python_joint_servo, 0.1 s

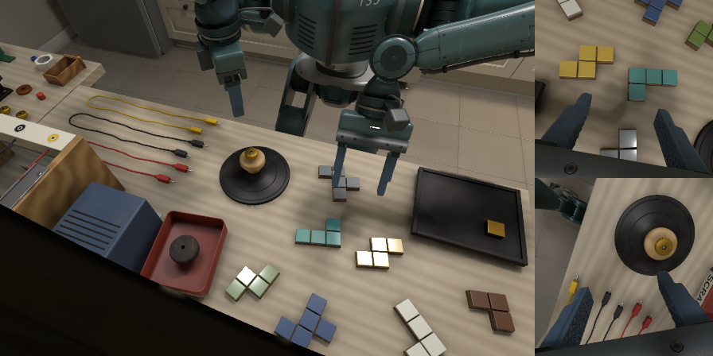R joints 121 38 -93 105 -62 98 122, 397 -132 175, 0 1 -100, 80 60 1, 69. L joints 128 37 -117 122 -100 70 -90, 466 133 102, 54 3 -84, 7 -100 1, 68. Torso joints 266. Base. Camera 794 107 555, -52 -24 -82, -35 94 -5
right.servo_j([2.103, 0.659, -1.631, 1.834, -1.089, 1.707, 2.128])
right.gripper.move(0.069)
left.servo_j([2.235, 0.645, -2.036, 2.138, -1.741, 1.219, -1.570])
left.gripper.move(0.068)
torso.move(0.266)
base.move(0.000, 0.000, 0.000)

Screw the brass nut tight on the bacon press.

finish()
